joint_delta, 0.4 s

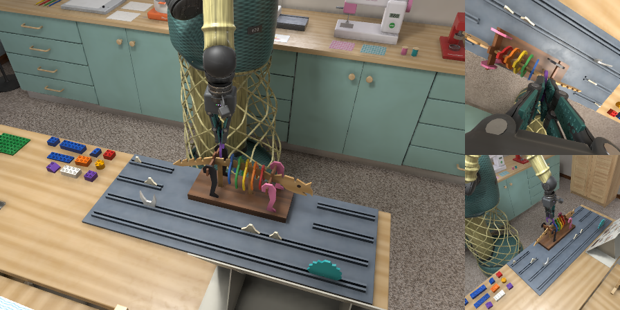R joints 149 0 -14 122 15 -29 10, 606 -330 250, 0 0 -100, -57 -82 0, 6. Torso joints 650. Base. Camera 1408 -691 935, -68 33 -66, 45 89 -1

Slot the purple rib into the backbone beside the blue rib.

R446502506496556547562494 B500500500
